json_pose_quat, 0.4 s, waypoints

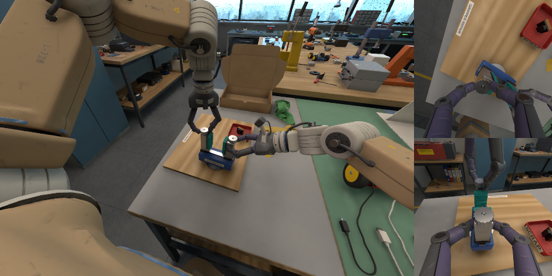R 458 193 131, -7 87 -50, 100 8 0, 23, tips 0 -20 145, 0 19 146. L 440 296 166, 0 0 -100, 70 -71 0, 23, tips 0 20 146, 0 -20 146. Base. Head 34 41. Camera 97 49 500, 62 42 -66, 57 -82 0
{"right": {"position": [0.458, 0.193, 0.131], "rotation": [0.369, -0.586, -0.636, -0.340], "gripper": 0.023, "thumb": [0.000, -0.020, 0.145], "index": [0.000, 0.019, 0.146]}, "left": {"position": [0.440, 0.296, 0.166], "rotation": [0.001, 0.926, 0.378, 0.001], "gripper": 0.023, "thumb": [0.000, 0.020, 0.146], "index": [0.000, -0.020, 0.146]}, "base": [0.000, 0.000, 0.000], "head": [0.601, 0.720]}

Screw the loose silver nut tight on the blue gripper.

{"right": {"position": [0.459, 0.192, 0.131], "gripper": 0.008, "thumb": [0.000, 0.014, 0.125], "index": [0.000, -0.030, 0.111]}, "left": {"position": [0.441, 0.297, 0.166], "rotation": [0.000, 0.998, -0.069, -0.002], "gripper": 0.008, "thumb": [0.000, 0.005, 0.140], "index": [0.000, -0.001, 0.139]}}
